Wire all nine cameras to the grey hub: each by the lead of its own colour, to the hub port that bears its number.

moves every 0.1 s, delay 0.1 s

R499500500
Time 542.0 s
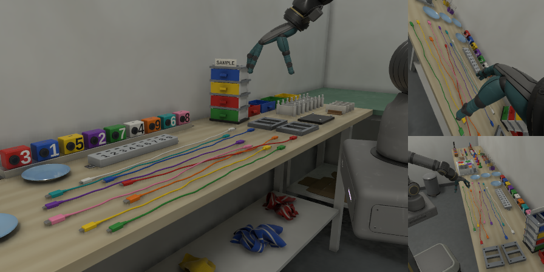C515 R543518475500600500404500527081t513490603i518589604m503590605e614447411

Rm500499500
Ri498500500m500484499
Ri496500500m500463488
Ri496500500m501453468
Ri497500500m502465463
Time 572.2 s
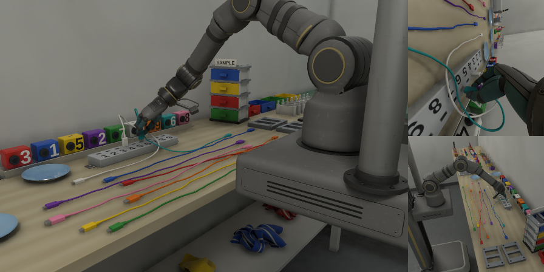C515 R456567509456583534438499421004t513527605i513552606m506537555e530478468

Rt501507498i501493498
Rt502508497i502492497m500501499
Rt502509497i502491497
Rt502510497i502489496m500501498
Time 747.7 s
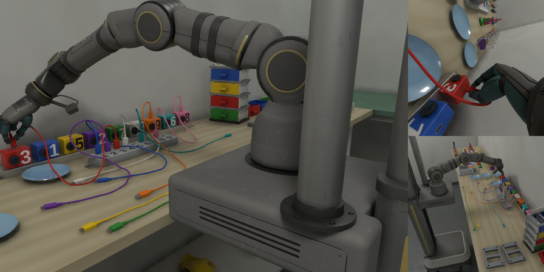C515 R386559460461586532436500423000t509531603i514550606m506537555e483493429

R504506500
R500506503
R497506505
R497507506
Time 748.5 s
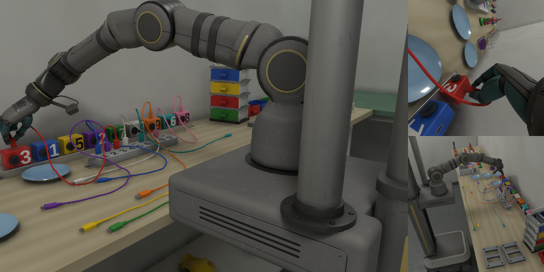C515 R386559460461586532436500423000t509532603i514550606m506537553e483493429

hold
R502507503
R500507504
hold
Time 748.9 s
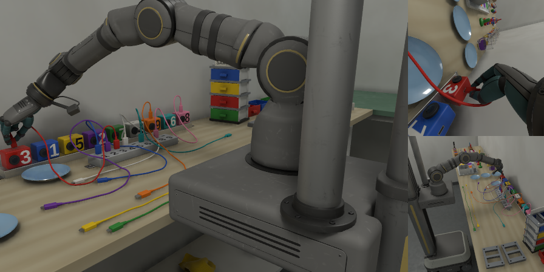C515 R387559459461586532436499423000t509532603i513550606m506537553e483491429

hold
hold
R502507503
hold
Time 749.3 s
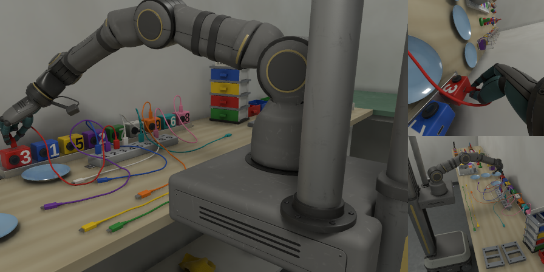C515 R387559460461586532436499423000t509532603i513550606m506537553e483492429

hold
hold
R504507503
R506507503500501500500
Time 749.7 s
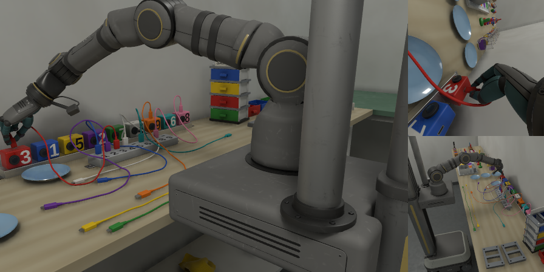C515 R387559460461586532436499423000t508532603i513550606m506537553e483492429

R507507504
R506507505
R502507506
R499507507
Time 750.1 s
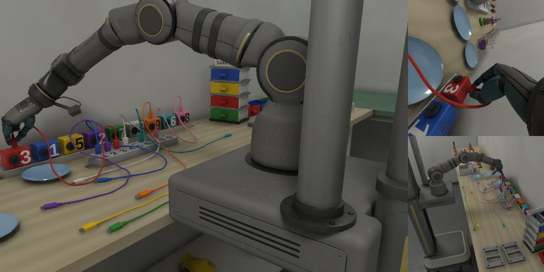C515 R388559460460586532436499423000t509533603i513551606m506537553e484490429

R499507507
hold
R503507504
R506507502
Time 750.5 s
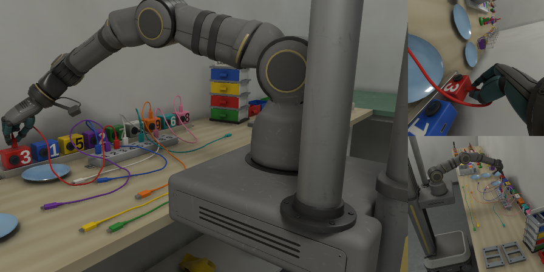C515 R387559460460586532436498423000t510533603i513551606m506537553e483491429

R506507501
hold
R502506504
R500506506
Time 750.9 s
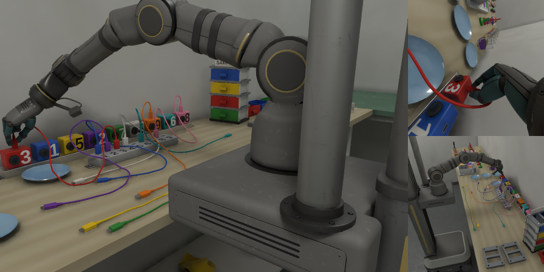C515 R388560460460586532436498423000t509533603i513552606m506537553e483490429

hold
hold
R502506504
R503506503
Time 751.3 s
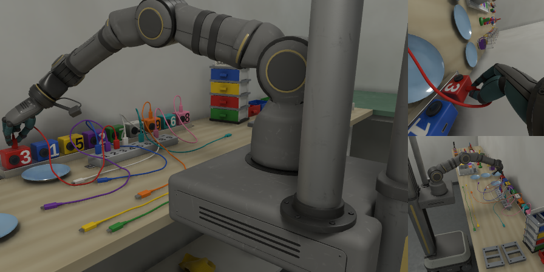C515 R387560460460586531436498423000t510533603i513551606m506537553e483491429

hold
hold
R502506504
hold
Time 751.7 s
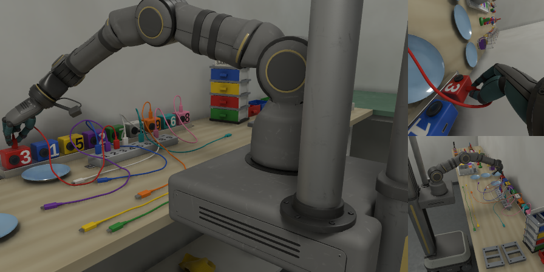C515 R387560460460586532436498423000t510533603i513552606m506537553e483491429

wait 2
R501503502500500499500t505519492i504476489m500501500
R500500501500500500500t501507498i501491498m500501500
R500499500t500499500i500501500m500499500
R501498500t500499500m500499500
R503493498t500498500i500501500
R507485495t500498500i500501500
